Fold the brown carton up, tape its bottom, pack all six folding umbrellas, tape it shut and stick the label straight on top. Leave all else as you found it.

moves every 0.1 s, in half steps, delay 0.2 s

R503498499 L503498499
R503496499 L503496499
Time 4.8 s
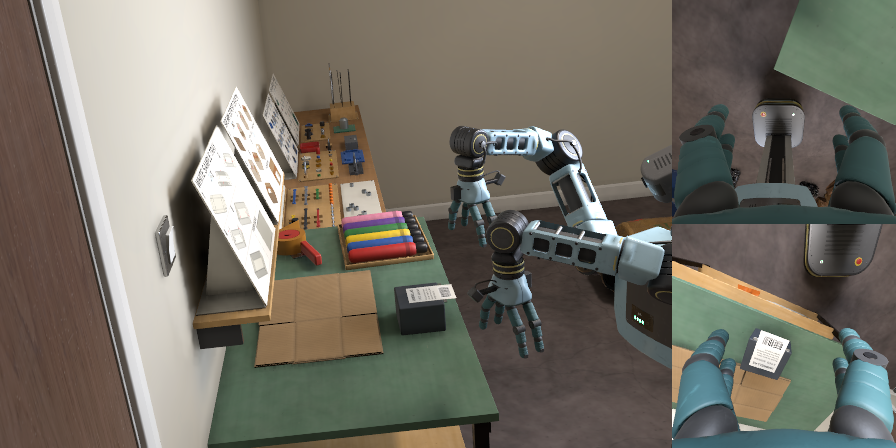C521 R563679677500600500542500409112t519434631i519566631m481566631r481434631e624649716 L566698587500600500457500590112t519566631i519434631m481434631r481566631e634658555

R503488499e498490499 L503488499e499492502
R503478499e498478499 L503478499e500480500
R504464498e498464499 L503464499e498464499
R504452498e498452499 L503452499e499454502
R503440499e498444496 L503440499e498448503
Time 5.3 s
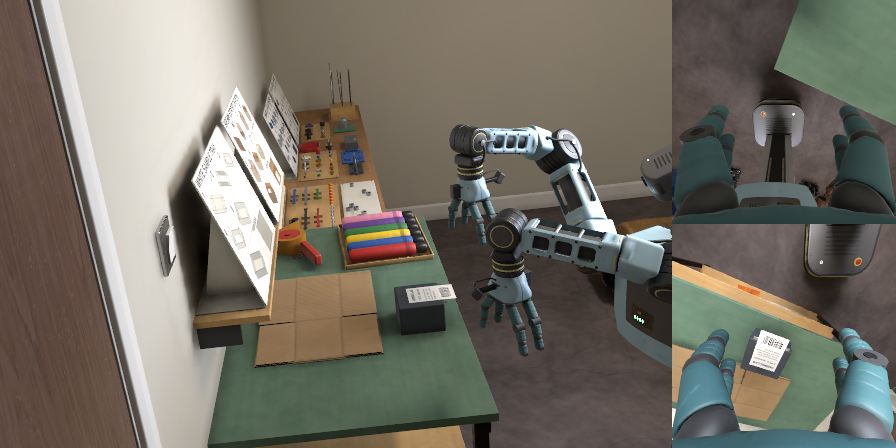C521 R563677677500600500542500409112t519434631i519566631m481566631r481434631e624646716 L566696587500600500457500590112t519566631i519434631m481434631r481566631e634655555

R503432499e498440496 L503434499e499444506
R503432499e498440496 L503434499e500444504
R503436499e497442498 L503438499e499444502
R503438499e498442499 L504438498e499444502
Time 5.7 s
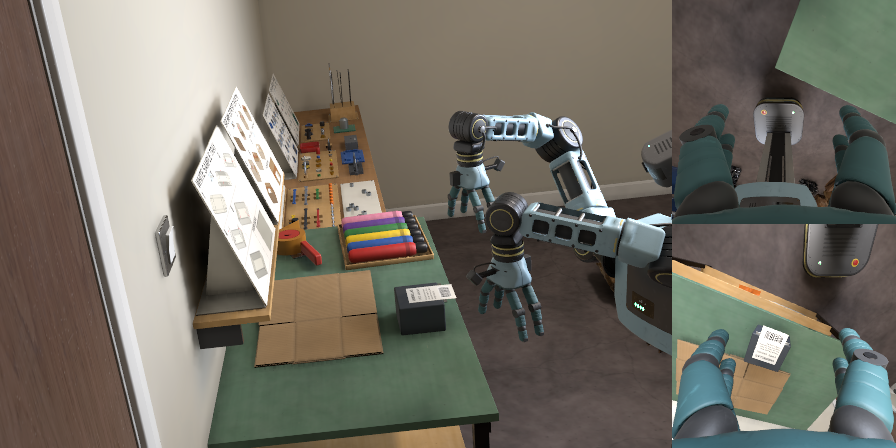C521 R563667677500600500542500409112t519434631i519566631m481566631r481434631e624636716 L566686587500600500457500590112t519566631i519434631m481434631r481566631e634646556

R503440499e498442499 L504440498e499444502
R503444499e498444499 L503444499e499444502
R504444498e498444499 L503444499e499446502
R503442499e498444499 L503444499e499446502
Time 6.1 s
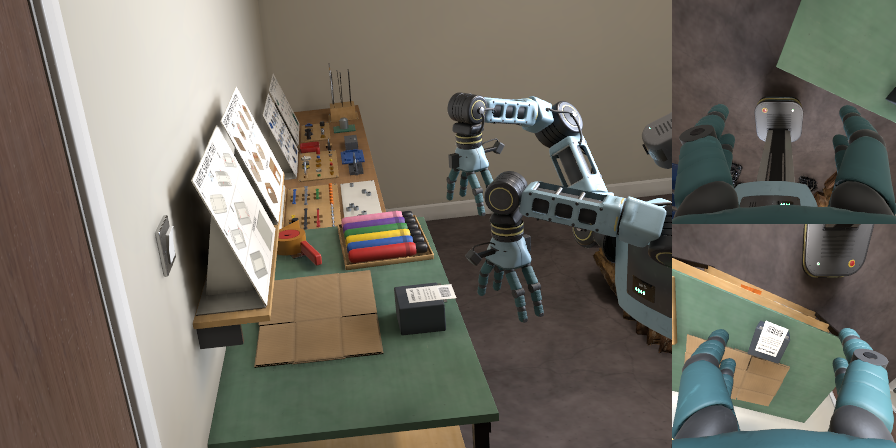C521 R563657677500600500542500409112t519434631i519566631m481566631r481434631e624627715 L566676587500600500457500590112t519566631i519434631m481434631r481566631e634636556

R503444499e498444499 L503444499e498446499
R503440499e498442499 L503440499e499444502
R504440498e498442499 L504440498e499444502
R504440498e498444499 L504442498e499444502
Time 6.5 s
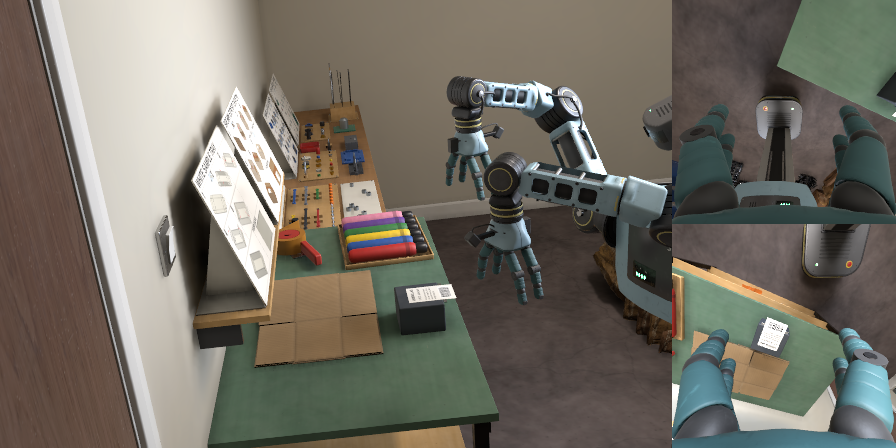C521 R563647677500600500542500409112t519434631i519566631m481566631r481434631e624618715 L566666587500600500457500590112t519566631i519434631m481434631r481566631e634627556

R504444498e498444499 L504444498e500446500
R503444499e498444499 L503444499e499446502
R503444499e498444499 L503444499e497446501
R503444499e498444499 L504444500e497446501
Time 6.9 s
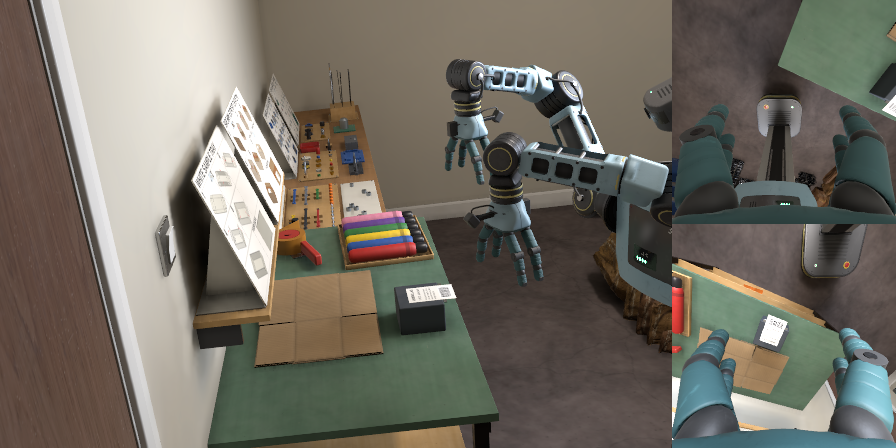C521 R563639677500600500542500409112t519434631i519566631m481566631r481434631e624608715 L566657586500600500457500590112t519566631i519434631m481434631r481566631e634618556

R503444499e498444499 L504444500e497446501
R503446499e499446502 L503446499e498446499
R503452499e498446503 L504452498e499446497
R504462498e500456504 L504464498e499454497
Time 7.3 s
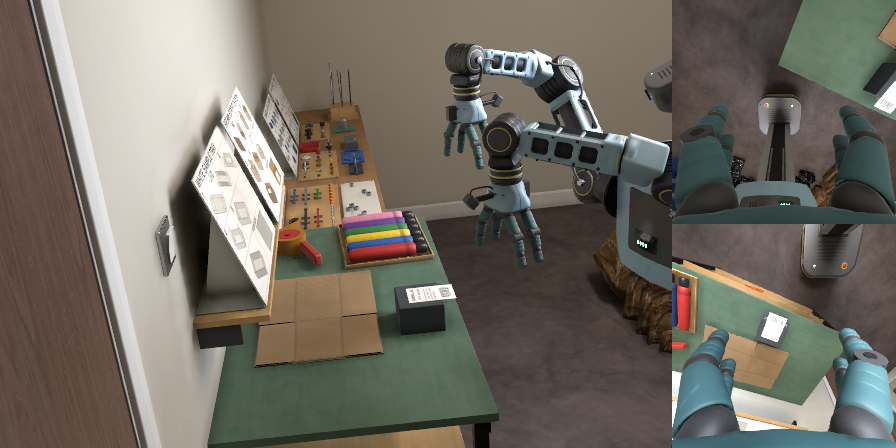C521 R563630677500600500542500409112t519434631i519566631m481566631r481434631e624599715 L566648587500600500457500590112t519566631i519434631m481434631r481566631e634609556

R504474498e498470503 L504476498e499470497
hold
hold
hold
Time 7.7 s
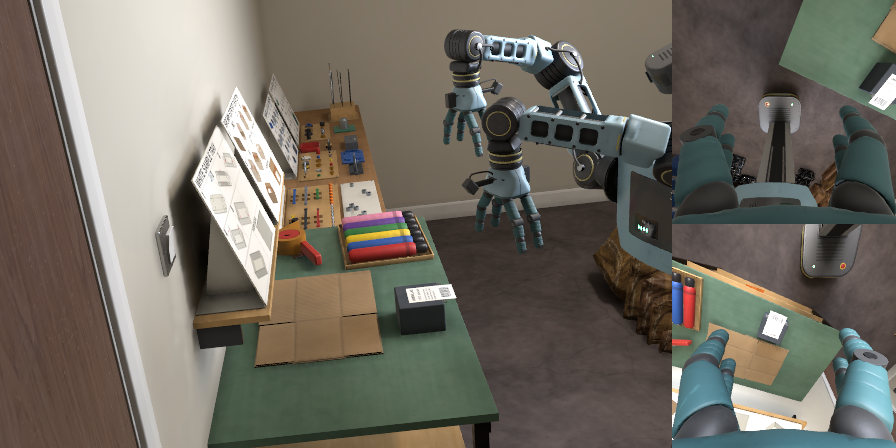C521 R563624677500600500542500409112t519434631i519566631m481566631r481434631e624593716 L566643587500600500457500590112t519566631i519434631m481434631r481566631e634602555

hold
B501498499
B504492495
B508482489
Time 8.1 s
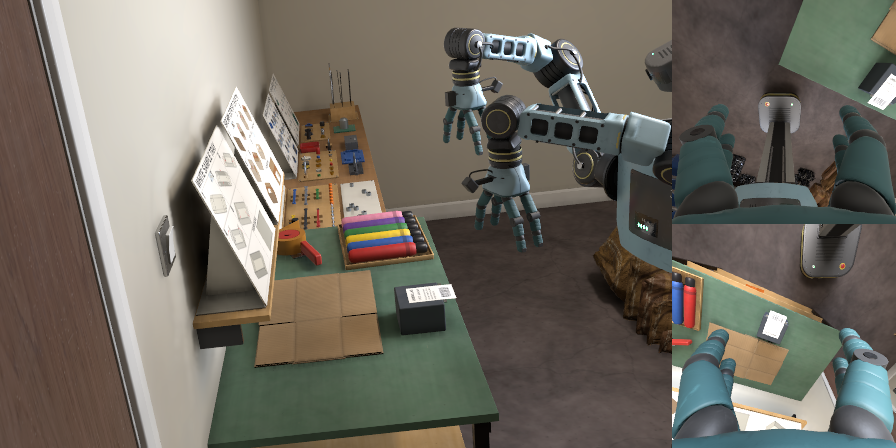C521 R563624677500600500542500409112t519434631i519566631m481566631r481434631e623593716 L565642587500600500458500591112t519566631i519434631m481434631r481566631e634602555

B513471482
B517461476
R495504511 B521453470
B524447467
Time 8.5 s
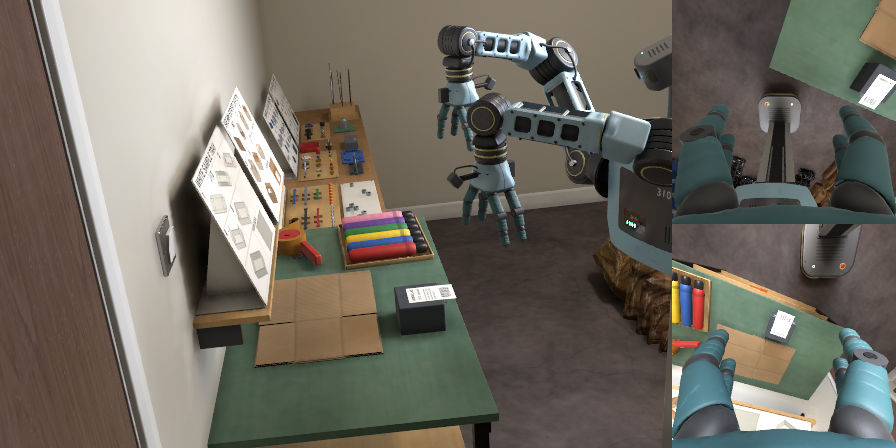C521 R555624692500600500537500407112t519434631i519566631m481566631r481434631e619593726 L553642602500600500463500593112t519566631i519434631m481434631r481566631e621603565

B525442464
B526440462
B526439462
B526440463
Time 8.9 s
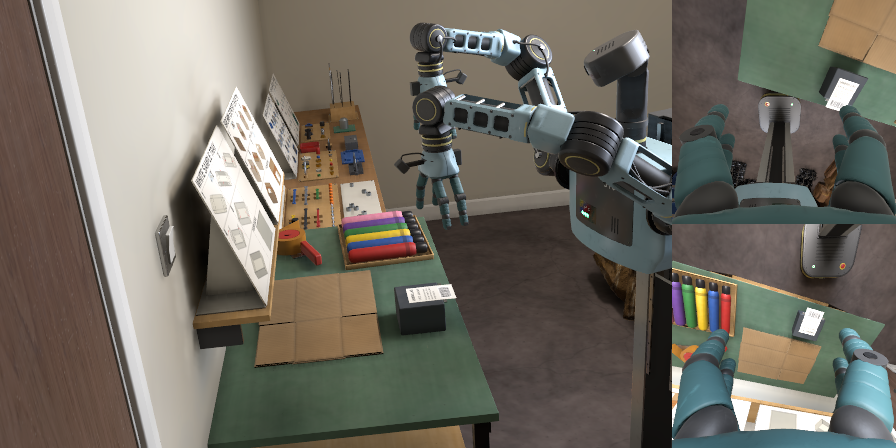C521 R544624719500600500528500404112t519434631i519566631m481566631r481434631e610593749 L533643629500600500471500596112t519566631i519434631m481434631r481566631e597602588

B524443465
B523449468
B520456472
B516464477
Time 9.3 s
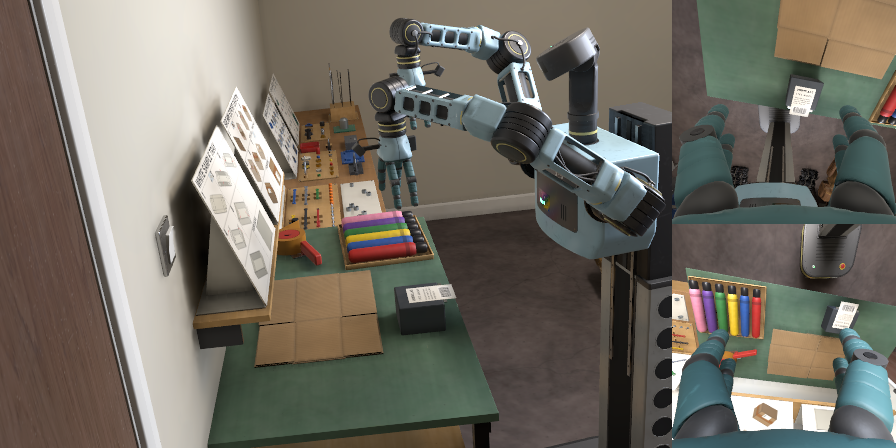C521 R534624754500600500517500402112t519434631i519566631m481566631r481434631e604593773 L514642666500600499482501598112t519566631i519434631m481434631r481566631e574602614

B512474483
B507484490
L506498494
hold
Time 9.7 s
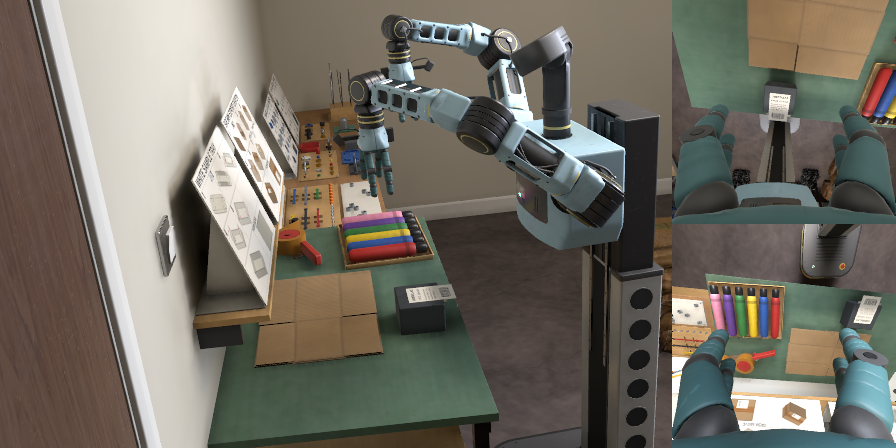C521 R532624767500600500513500401112t519434631i519566631m481566631r481434631e603593785 L507642680500600499487501599112t519566631i519434631m481434631r481566631e564602627

hold
hold
hold
hold
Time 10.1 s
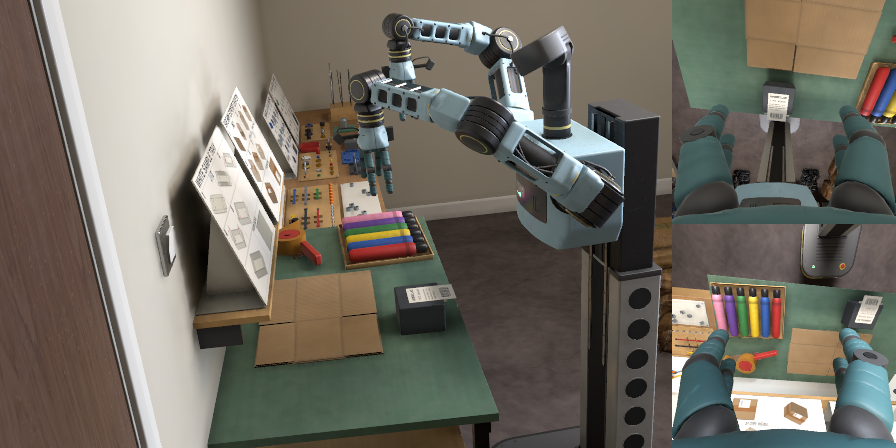C521 R533624765500600500513500401112t519434631i519566631m481566631r481434631e602593785 L508642678500600500487500599112t519566631i519434631m481434631r481566631e564602628

hold
hold
L517540496494500506500
L529584499485500512500
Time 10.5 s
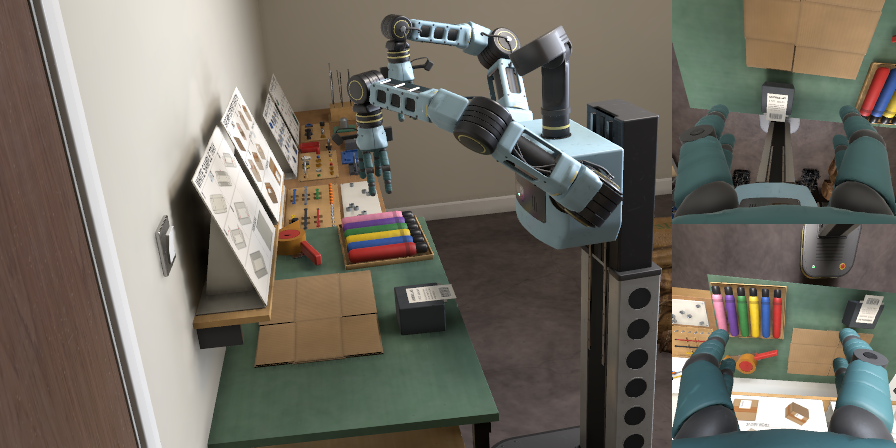C521 R532624766500600500513500401112t519434631i519566631m481566631r481434631e602593785 L508642679500600500487500599112t519566631i519434631m481434631r481566631e564602628

L540618499476502523500
L546628498472504530500
L548628495475508532500e522476499
L549630493483510532500
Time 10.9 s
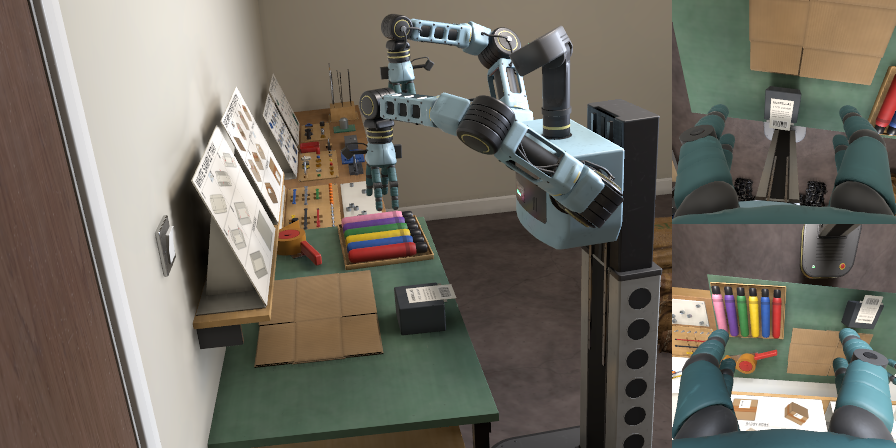C521 R532624766500600500513500401112t519434631i519566631m481566631r481434631e602593785 L512658679490599489487510599112t519566631i519434631m481434631r481566631e565600625

L547628492492512528500
L547628489501514522500
L545628488513516517500
L546628486522514514500
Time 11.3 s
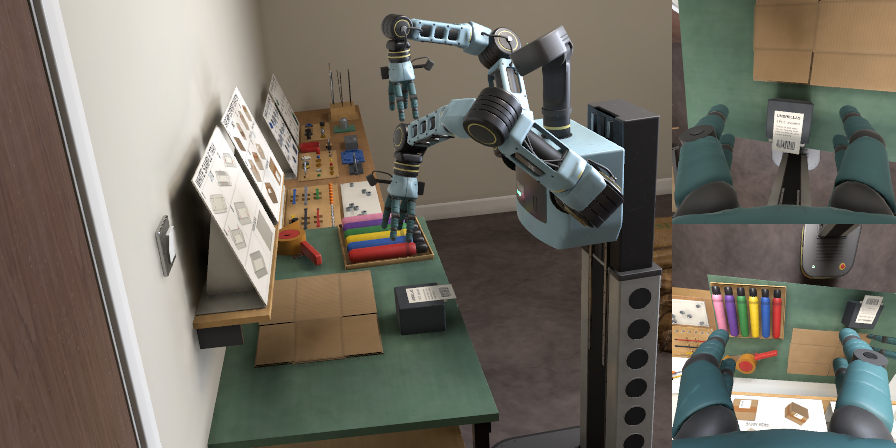C521 R532624766500600500513500401112t519434631i519566631m481566631r481434631e602593785 L519680678472594482490516598112t519566631i519434631m481434631r481566631e568597626

L550628489525510509500
L549622490524506503500e488514516
L538586493
L522546495
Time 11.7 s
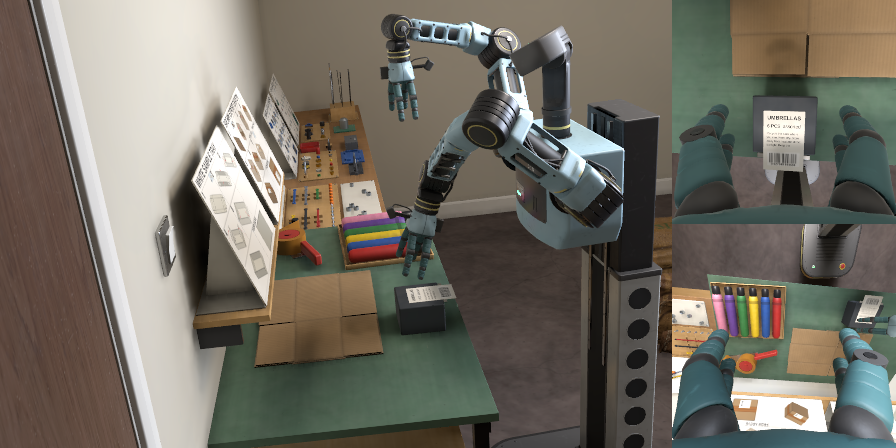C521 R532624766500600500513500401112t519434631i519566631m481566631r481434631e602593785 L526701677466594495496504600112t519566631i519434631m481434631r481566631e566599626

L509514496
L504502498503500499500
hold
L501498498
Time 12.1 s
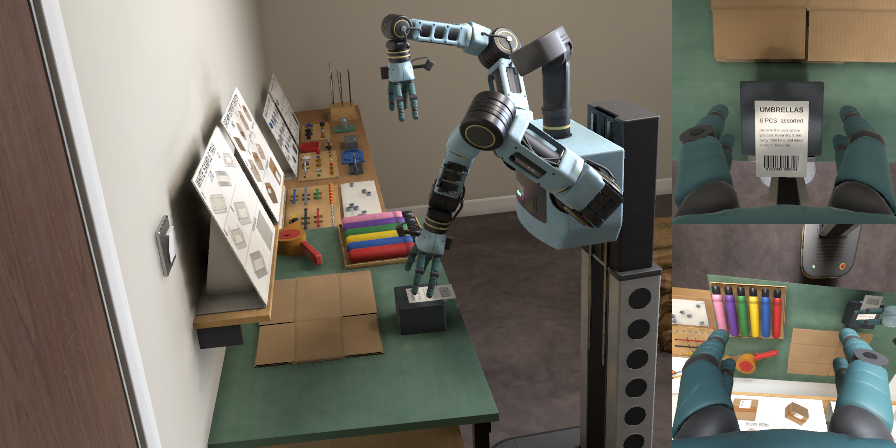C521 R532624766500600500513500401112t519434631i519566631m481566631r481434631e602593785 L529707676466594499497500600112t519566631i519434631m481434631r481566631e566600627

hold
hold
hold
hold
hold
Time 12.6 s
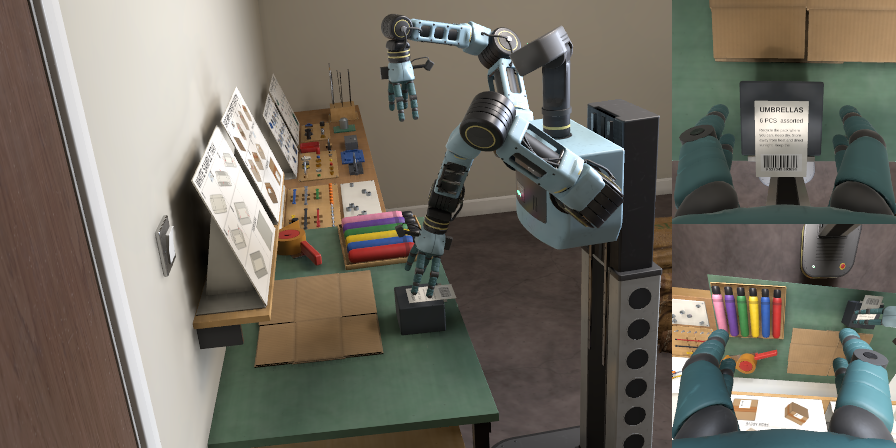C521 R532624766500600500513500401112t519434631i519566631m481566631r481434631e602593785 L528707676466594499496500600112t519566631i519434631m481434631r481566631e566600627

Lt500502499i500498499m500498499r500502499
Lt500509496i500491496m500491496r500509496
Lt500519489i500481489m500481489r500519489
Lt500524484i500476484m500476484r500524484
Lt500519486i500479485m500479485r500521485
Li500487490m500487490r500513490
hold
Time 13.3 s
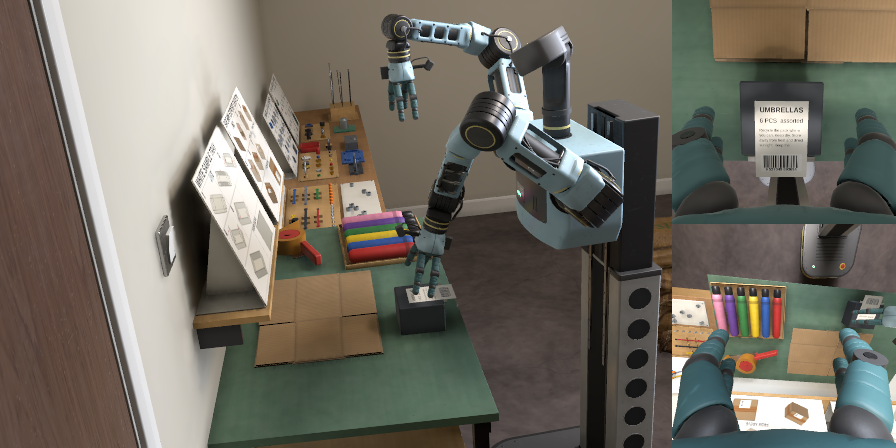C521 R532624766500600500513500401112t519434631i519566631m481566631r481434631e602593785 L528707676466594499496500600112t519590616i519411618m481411618r481589618e566600627

hold
hold
L502520497499498502500t500494504i500512508m500512508r500488508
L501542494e480526516
L500556496t500494504e469540511
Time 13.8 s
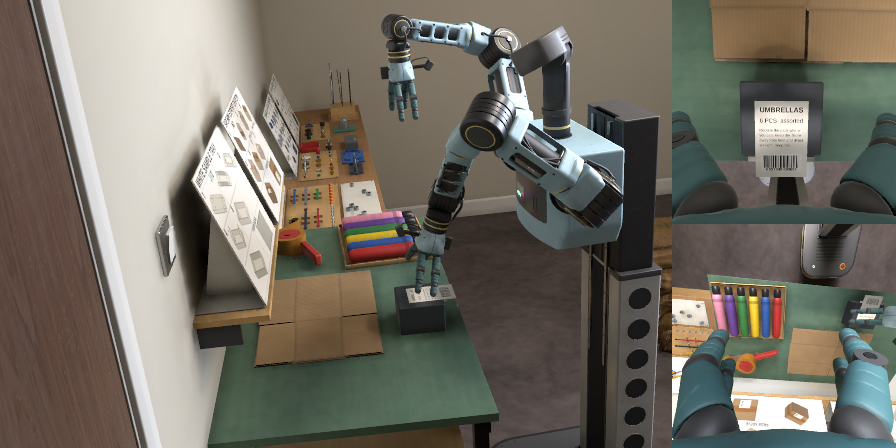C521 R532624766500600500513500401112t519434631i519566631m481566631r481434631e602593785 L528707676466594499496500600112t519593614i519406613m481406613r481594613e566600627

L502554497500498500500t500494503i500504502m500504502r500496502e468542506
L501550498t500497502i500502501m500502501r500498501e468544501
L504546498t500492504i500510505m500510505r500490505e471544498
L504532498t500497502i500503502m500503502r500497502e477534495
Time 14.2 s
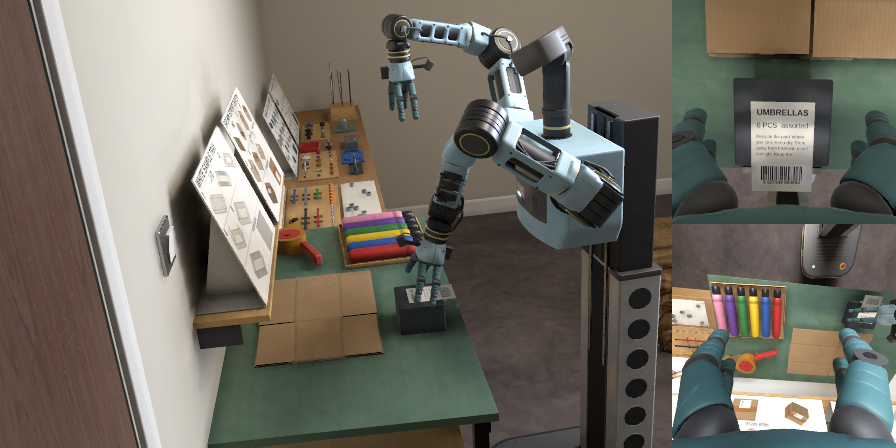C521 R532624766500600500513500401112t519434631i519566631m481566631r481434631e602593785 L528716676466594498495500600112t519584620i519418621m481418621r481582621e561606629

Lt500500499i500498499m500498499r500502499e487520494
Lt500503499
Lt500502499
L503500499
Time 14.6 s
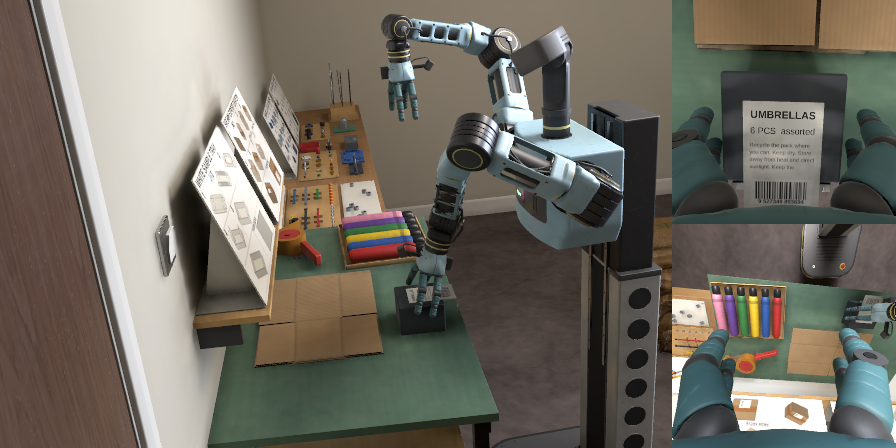C521 R532624766500600500513500401112t519434631i519566631m481566631r481434631e602593785 L528721676466594498495500600112t519581621i519420623m481420623r481580623e558611628

hold
Lt500489508i500510507m500510507r500490507
Lt500488508
Lt500488507i500510506m500510506r500490506
Lt500492504i500509505m500503501
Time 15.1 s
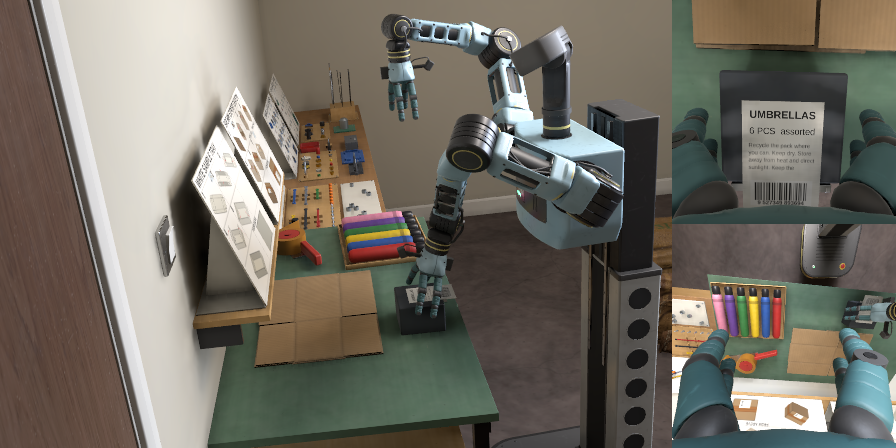C521 R532624766500600500513500401112t519434631i519566631m481566631r481434631e602593785 L528721676466594498495500600112t519574627i519424626m481422625r481576626e558611628

Lt500494502i500508503r500497501
L501500498t500499500i500502501m500505502r500496502
Lt500492503i500515505m500519508r500483506
Lt500482506i500530508m500533511r500469509
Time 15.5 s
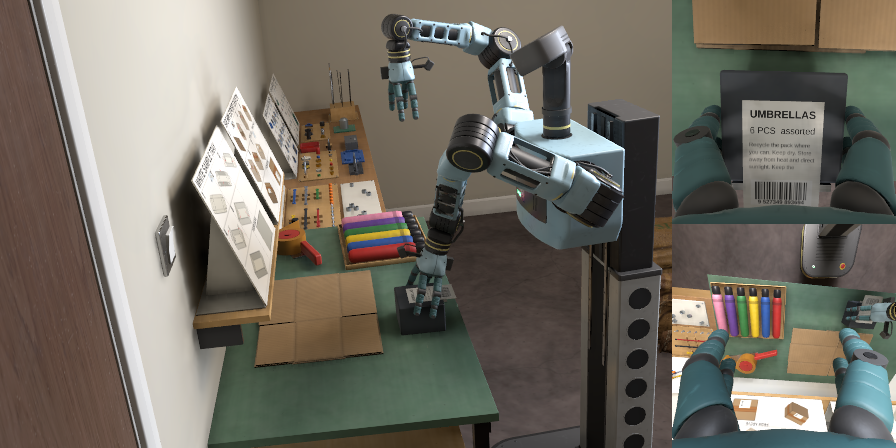C521 R532624766500600500513500401112t519434631i519566631m481566631r481434631e602593785 L528721676466594498495500600112t519569629i519429628m481423625r481574627e558611628

Lt500474506i500542507m500543510r500458508
Lr500459508
Lt500475505
hold
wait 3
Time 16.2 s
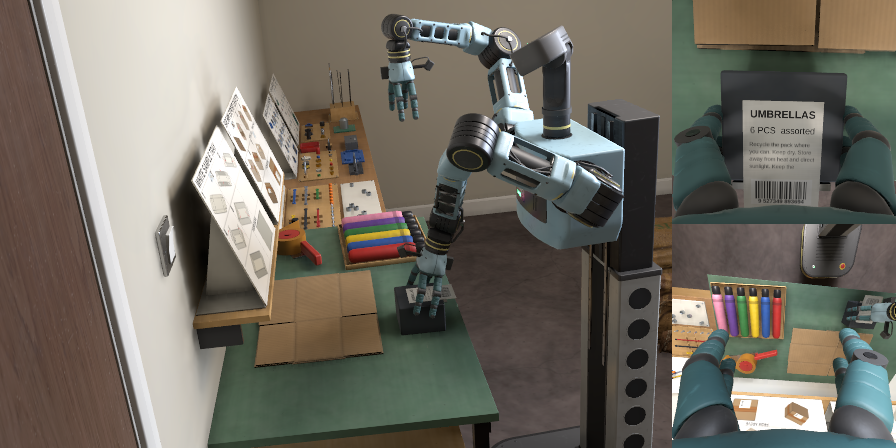C521 R532624766500600500513500401112t519434631i519566631m481566631r481434631e602593785 L528720676466594498495500600112t519566630i519431629m481426626r481570628e558611628

Lt500476505i500539506r500462507
L500502507
L501502522e488522500
L500502545e483534508
L498502574t500478505m500541510r500465507e475552517
L497502599t500482505i500536508m500537511r500469507e472564530
R500504512 L497502618t500486504i500535509m500536512r500474506e471578536
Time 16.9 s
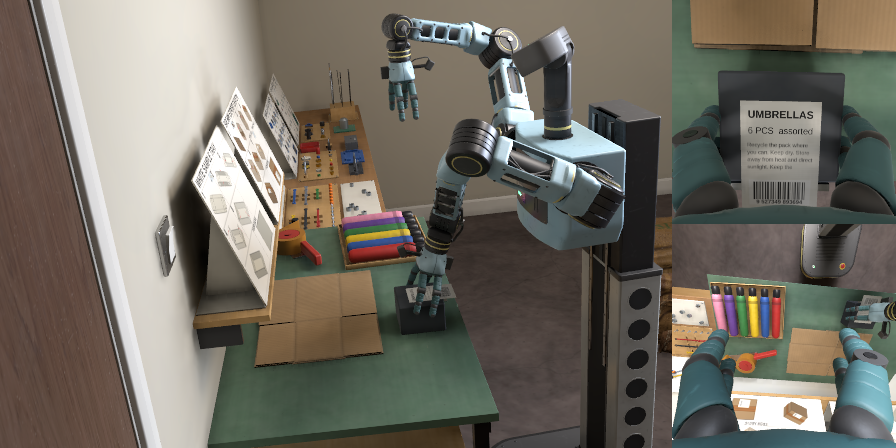C521 R532623764500600501513501401112t519434631i519566631m481566631r481434631e602593785 L528720678466594498494501600112t519562631i519427627m481421623r481565630e556614628

L497502614t500487503i500532508m500533511r500475506e476582539
L499502608499502502500i500531508m500532511r500476506e481586542
L499502603i500532508m500533511r500475506e487588551
L498502605e494588558
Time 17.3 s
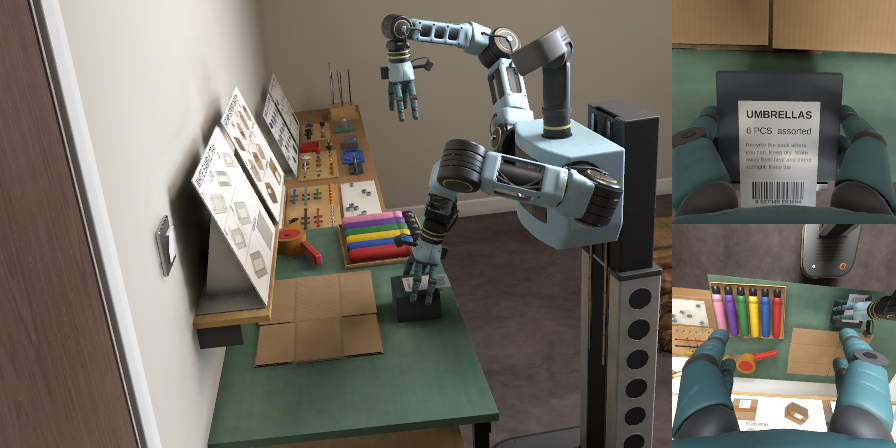C521 R532624766500600500513500401112t519434631i519566631m481566631r481434631e602593785 L527720698466594498495500600112t519562631i519427627m481422624r481566630e552627633

L500502599e501586559
L500502587t500488503i500531508m500532511r500477505e507566554
L502502565i500530508m500531511
Lt500489503
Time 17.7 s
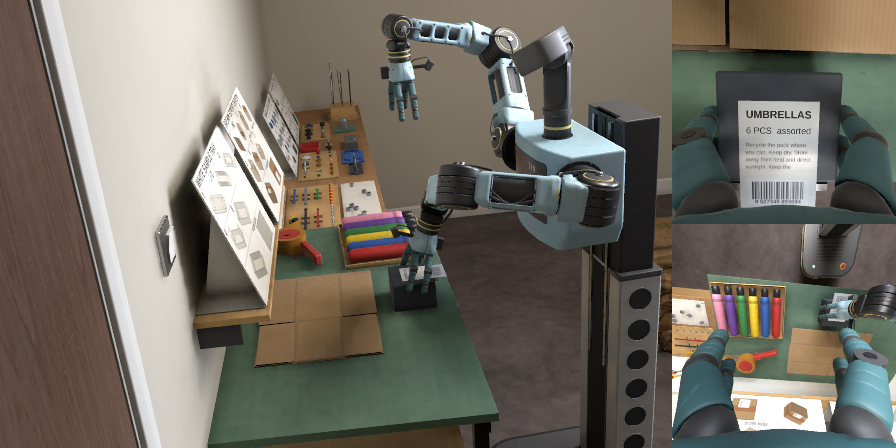C521 R532624765500600500513500401112t519434631i519566631m481566631r481434631e602593785 L526720710466594498495500600112t519562631i519427627m481421624r481566630e551640641

Lr500479505
Lm500531511
L504502512
hold
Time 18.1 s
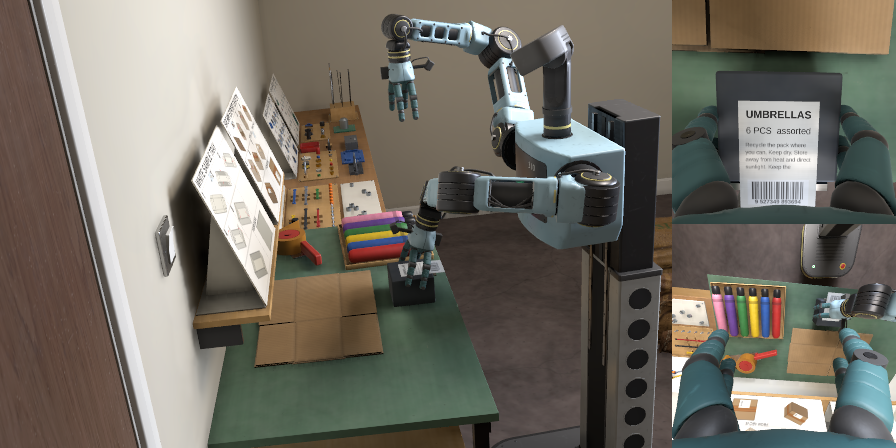C521 R532624765500600500513500401112t519434631i519566631m481566631r481434631e602593785 L526720714465594499495500600112t519562631i519427627m481421623r481565630e552642644

Lt500492502i500522507m500522509r500485504
Lt500497501i500507503m500507504r500495502
Lt500501500i500499499m500499499r500501500
Lt500504500i500498498m500498498r500504500
Lt500506499i500497498m500497498r500506499
Lt500519489i500487491m500488491r500519489
Lt500517489i500486490m500487490r500515490
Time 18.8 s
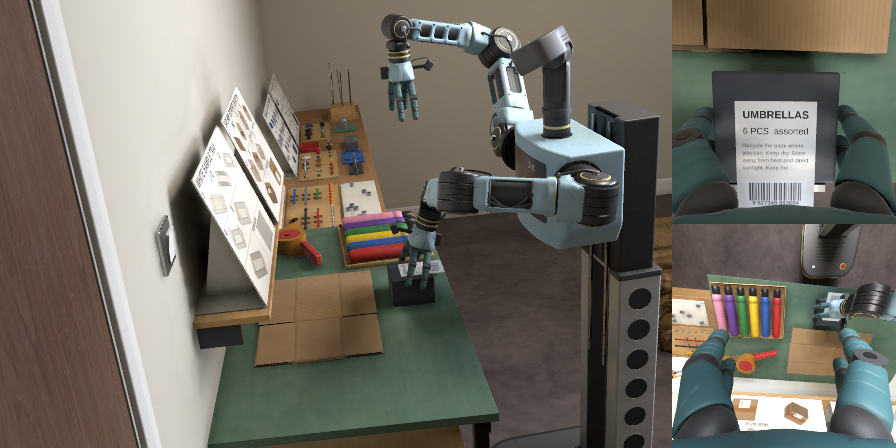C521 R532624766500600500513500401112t519434631i519566631m481566631r481434631e602593785 L526721715465594499496500600112t519565631i519421624m481416620r481568630e552642644

Lm500489490r500511492
Li500500499m500495496
Li500505503m500503503r500501499
Li500505503m500507506
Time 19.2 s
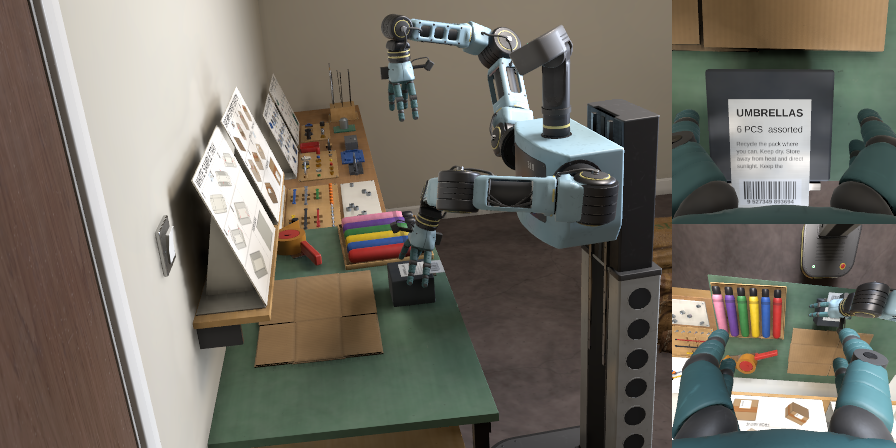C521 R532624766500600500513500401112t519434631i519566631m481566631r481434631e602593785 L527721716465594498496500600112t519582621i519411617m481405612r481583621e552642645

Lm500511508
L503494499m500511507
L503472499
L503446499m500507504
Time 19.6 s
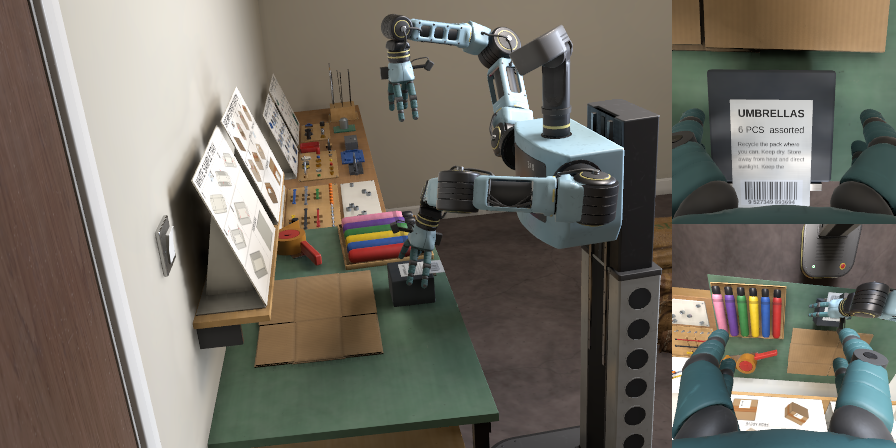C521 R532624766500600500513500401112t519434631i519566631m481566631r481434631e602593785 L526721715465594498496500600112t519582621i519416620m481411617r481583620e552642645

L502426501m500505502
L501422498m500501501
L501442498m500499500
Lm500498499
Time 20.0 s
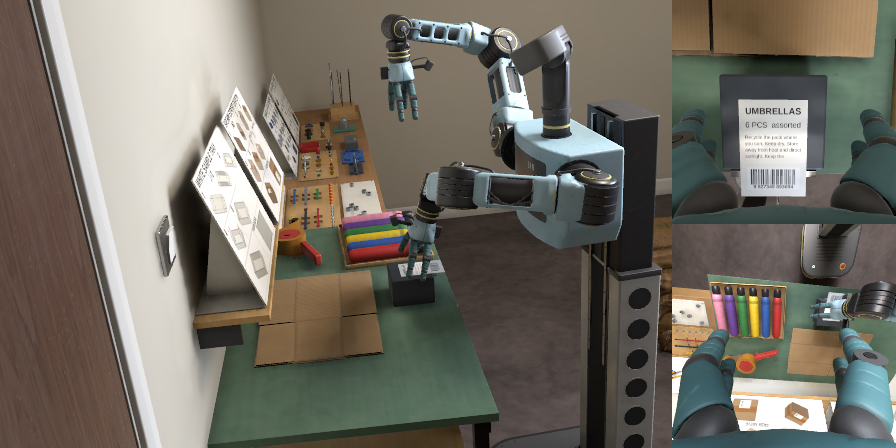C521 R532624766500600500513500401112t519434631i519566631m481566631r481434631e602593785 L526711716465594499496500600112t519582621i519416620m481419621r481583620e552637643

hold
hold
hold
hold
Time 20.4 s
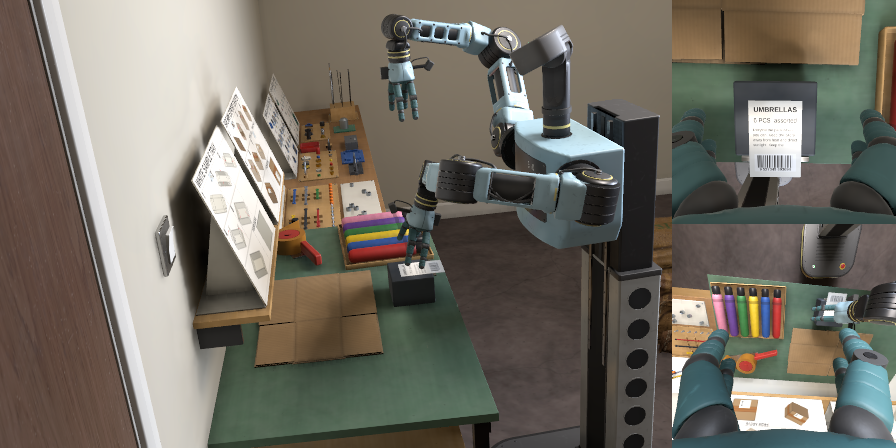C521 R532624766500600500513500401112t519434631i519566631m481566631r481434631e602593785 L526707716465594498496500600112t519582621i519416620m481417620r481583620e552635643

R504498498
L504500498
L505500496
hold
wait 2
